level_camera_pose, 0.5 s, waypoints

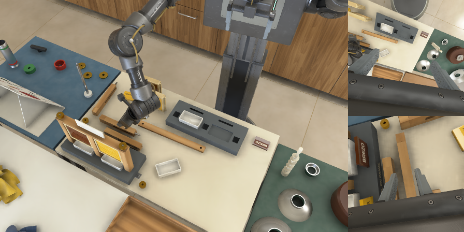R -244 1131 777, -51 82 27, 45 -1 89, 37. L 224 631 779, 0 100 0, 93 0 -36, 110. Base. Camera 1210, -1 82 58, 100 1 0
R439783444449582527545499589037 L556658445500600500593500464110 B500500500

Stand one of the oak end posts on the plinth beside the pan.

R435798446449582526546500589037
